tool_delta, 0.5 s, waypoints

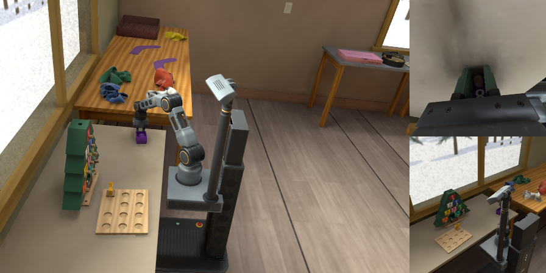R -263 1243 2029, 5 98 -20, 97 -1 24, 25. Base. Camera 1261, 7 51 86, 99 -13 0

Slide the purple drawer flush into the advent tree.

R500500500500500500475 B500500500
